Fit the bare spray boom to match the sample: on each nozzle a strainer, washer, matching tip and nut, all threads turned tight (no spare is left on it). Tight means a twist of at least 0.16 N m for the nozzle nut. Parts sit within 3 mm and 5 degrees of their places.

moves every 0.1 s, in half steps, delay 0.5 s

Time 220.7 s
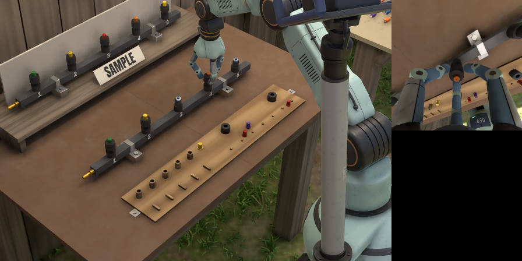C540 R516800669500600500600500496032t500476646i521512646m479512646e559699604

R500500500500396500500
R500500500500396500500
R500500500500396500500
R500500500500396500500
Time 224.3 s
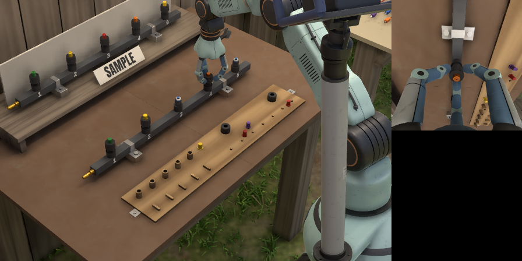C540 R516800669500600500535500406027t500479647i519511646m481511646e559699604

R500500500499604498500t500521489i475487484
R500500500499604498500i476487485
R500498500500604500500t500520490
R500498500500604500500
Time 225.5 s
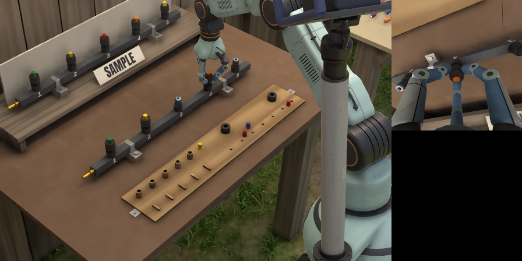C540 R516800669500600500400500507023t500481646i517510645m483511646e559698604

R502500499500604500500
R502498499500604500500
R503498500500604500500
R502500499500606500500
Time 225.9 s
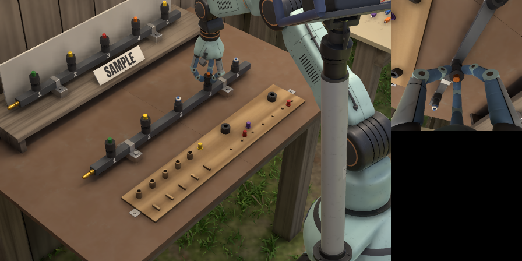C540 R516800669500600500442500581023t500481646i517510645m483511646e559699604

R502500499500604500500
R502498499500604500500m522482485
R502498499500606500500
R502500499498606501500
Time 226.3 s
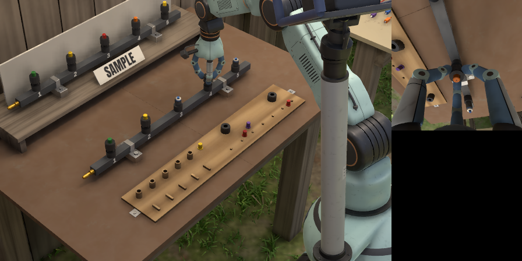C540 R516800669500600500516500599023t500481646i517510645m484511646e559699604

R502500499498604501500
R502498499499604498500
R502500499499604498500
R502500499500604500500
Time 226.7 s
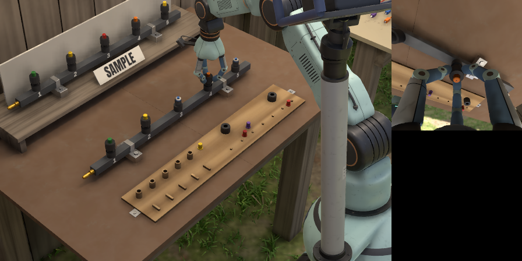C540 R516800669500600500581500559023t500480646i517510645m483510646e559699604

R500498497500604500500
R499500498500596500500
R499500498500562500500
R500498500500524500500
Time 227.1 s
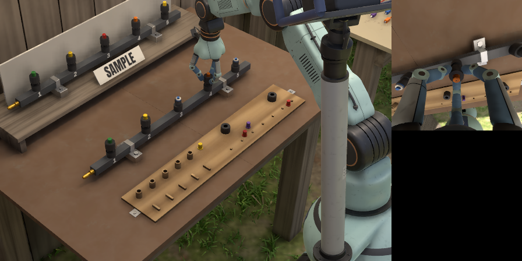C540 R516800669500600500599500485023t500480646i516509645m483510646e559699604

hold
hold
R499498498500498500500t500516493i482490490m518487489
R499500498500494500500t500505498i494496497m506495497
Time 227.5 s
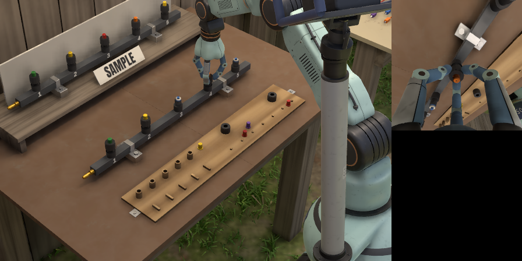C540 R516800669500600500570501429023t500480646i516510645m483509646e559699604

R499500498500492500500t500499500i501500500m499501500
R500500500500484500500t500497500i503501500m497502500
R500500500500450500500t500497500i503502500m497502500
R500500500500414500500
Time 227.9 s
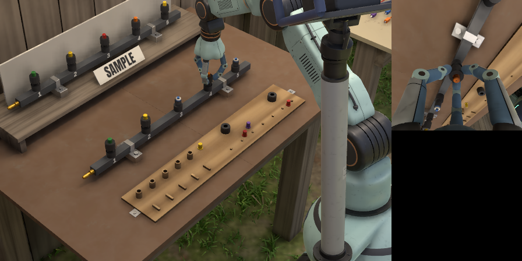C540 R516800669500600500569500427023t500480646i516510645m483510646e559699604

R500500500500398500500
R500500500500396500500
R500500500500396500500t500499500i502500500m499501500
R500500500500396500500t500498500
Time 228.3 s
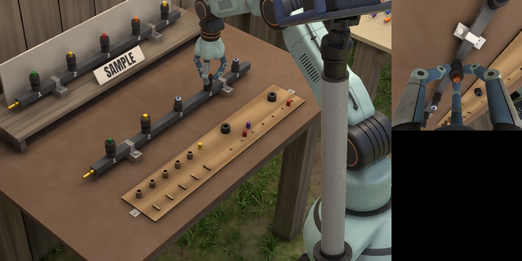C540 R516800669500600500576500435028t500477646i518511646m480511646e559699604

R500500500501394502500i502501501
R500500500501396502500
R500500500500396500500
R500500500500394500500
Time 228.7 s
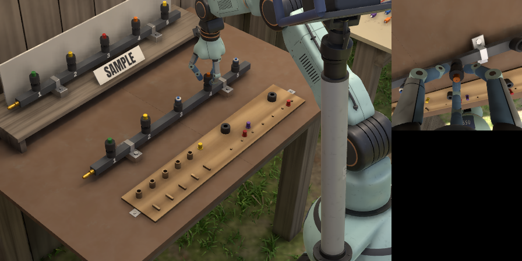C540 R516800669500600500600500505032t500476646i520512646m479512646e559699604

R500500500500394500500
R500500500501396502500
R500500500501394502500
R500500500500394500500
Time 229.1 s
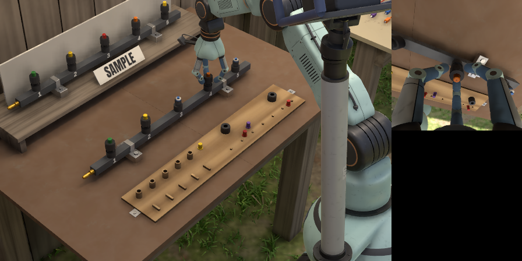C540 R516800669500600500560500580035t500474646i522513647m478512646e559699604

R500500500502394499500
R500500500502394499500
R500500500500394500500
R500500500500394500500
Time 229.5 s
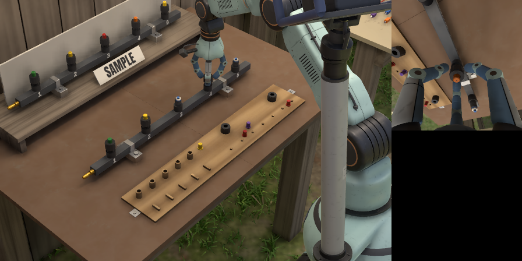C540 R516800669499600500486500599035t500474646i522513647m478512646e559699604

R500500500500396500500
R500500500500394500500
R500500500500396500500
R500500500501396502500
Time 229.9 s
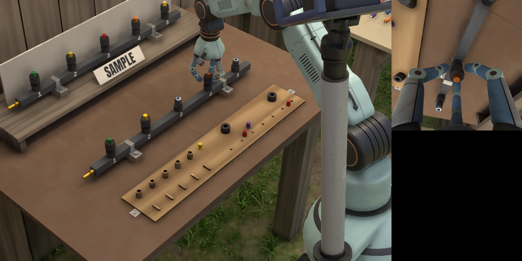C540 R516800669500600500420500560035t500474646i522513647m478512646e559699604

R500500500501394502500
R502500499500394500500
R500500500502396499500
R500500500502396499500
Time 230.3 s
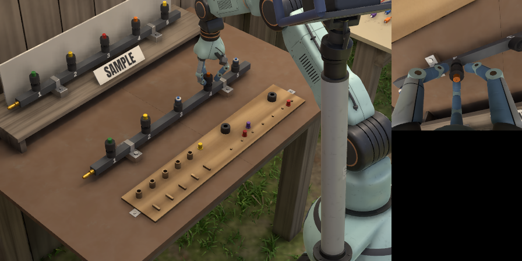C540 R516800669500600500401500486035t500474646i522513647m478512646e559699604

R500500500500396500500
R500500500500396500500
R500500500501396502500
R500500500501402502500
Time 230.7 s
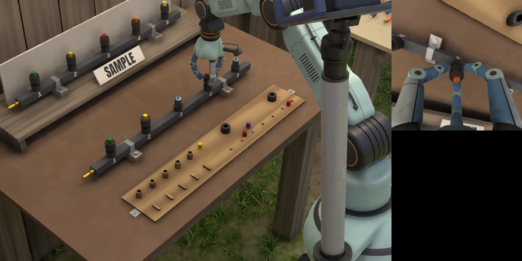C540 R516800669500600500440500420035t500474646i522513647m478512646e559699604

R500500500500440500500
R500500500500478500500
hold
hold
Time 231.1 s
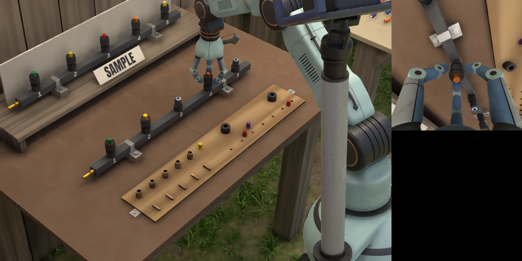C540 R516800669500600500504500400035t500474646i522513647m478512646e559699604

R500500500500504500500t500505500i496497500m503498500
R500500500500506500500
R500500500500506500500t500505500i496497500m503498501
R500500500500506500500i495497500m504498501
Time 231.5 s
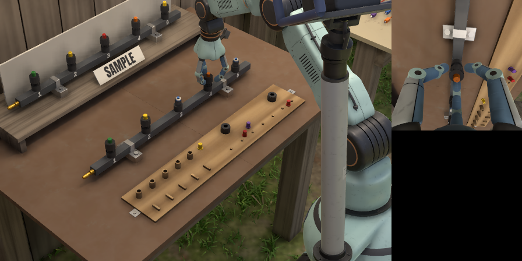C540 R516800669500600500541500409035t500474646i522513647m478512646e559699604

R500500500500508500500t500499500i495497500m504498500
R500500500500518500500t500499500i499500500m503499500
R500500500500552500500t500509497i489494495m510494495
R500502500499590498500t500518492i480489487m520489488
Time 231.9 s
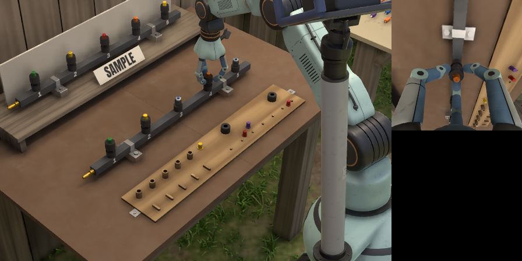C540 R516800669500600500537500407028t500478647i519511647m480511646e559699604

R500502500499608498500i479489487m520488487
R500500500500610500500t500517492i478488487m521487487
R500500500500612500500t500519491i476487485m523485485
R500500500500610500500t500521489i474486482m525484483
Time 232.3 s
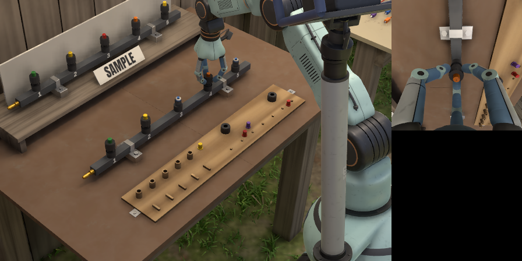C540 R516800669500600500518500402026t500478647i518509647m483511647e559698604

R501500502500612500500i474486483
R501500502498614501500
R500500500498612501500
R500498500499614498500
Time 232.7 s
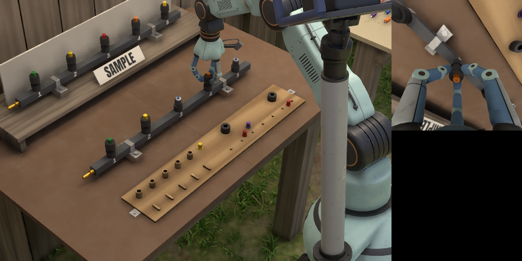C540 R516800669500600500449500414023t500480646i517509646m484511646e559699604

R500498500499612498500
R500500500500610500500
R503500500500612500500
R503498500500612500500i473487483m524483483
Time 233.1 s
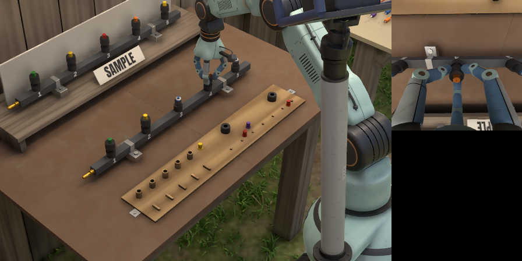C540 R516801669500600500401500490023t500480646i517509646m484511646e559699604

R502500499498612501500
R502500499498610501500
R502498499500612500500
R502498499499614498500
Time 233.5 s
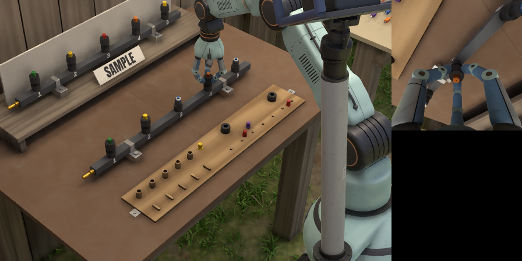C540 R516801669500600500426500567023t500481646i517509646m484511646e559699604

R502500499499614498500
R502500499500610500500
R502498499500610500500
R502498499500612500500
